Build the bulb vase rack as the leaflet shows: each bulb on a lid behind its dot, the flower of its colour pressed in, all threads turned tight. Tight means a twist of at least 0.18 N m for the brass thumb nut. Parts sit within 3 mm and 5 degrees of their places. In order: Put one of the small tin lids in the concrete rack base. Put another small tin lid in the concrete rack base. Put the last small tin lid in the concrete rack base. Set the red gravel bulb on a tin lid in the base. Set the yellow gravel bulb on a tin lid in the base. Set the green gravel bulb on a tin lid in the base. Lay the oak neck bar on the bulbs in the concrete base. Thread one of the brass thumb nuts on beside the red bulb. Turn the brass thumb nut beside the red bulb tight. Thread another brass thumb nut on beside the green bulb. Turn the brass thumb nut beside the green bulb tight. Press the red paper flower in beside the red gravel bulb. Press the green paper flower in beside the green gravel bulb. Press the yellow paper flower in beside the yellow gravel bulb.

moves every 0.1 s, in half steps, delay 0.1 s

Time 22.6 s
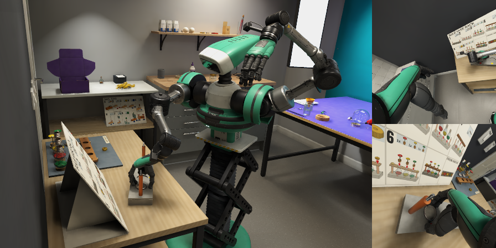C518 R465651511500600500406500533050t515514624i524580625m506578625r490540565l478539559e474590585 L558541503499600499563501578096t515512623i521394624m504394625r487393622l472396602e641540546

R500442500500502500500t500501500i499500500m500501500r500500501l501500500
R500416500t500497500i500502500m500503500
R500404500m500503500
R497400503
R491404507
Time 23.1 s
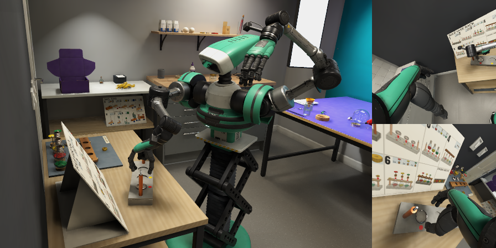C518 R465630511500600500406500534052t515514624i524581625m506581625r490540566l479539559e472579586 L558541503499600499563501578096t515512623i521394624m504394625r487393622l472396602e641540546

R468430526502502501500
R445462544500504500500e451458540
R426486560500506500500e440454557
R416496567501506498500e441456564
R415498569501506498500e447462567
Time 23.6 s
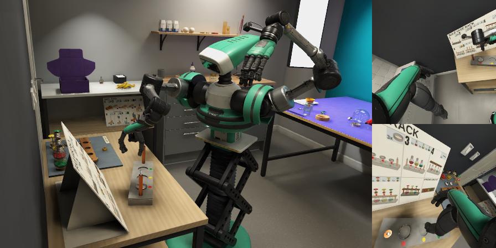C518 R449620522500600500407500537052t515513624i524581625m506581625r490540566l479539559e460568597 L558541503499600499563501578096t515512623i521394624m504394625r487393622l472396602e641539546

R417500570502506501500e452472565
R415498569502506501500e456480564 Le501498503
R415502569501506498500
R415500569501506498500
R415498569500506500500
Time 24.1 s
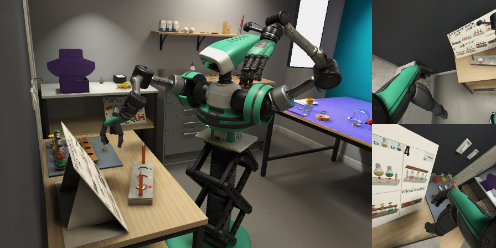C518 R426620540500600500409500542052t515513624i524581625m506581625r490540566l479539559e448564614 L558541503499600499563501578096t515512623i521394624m504394625r487393622l472396602e641539546

R415498569502506501500
R415498569502506501500
R418498568500506500500
R416498567499506502500
R415500569
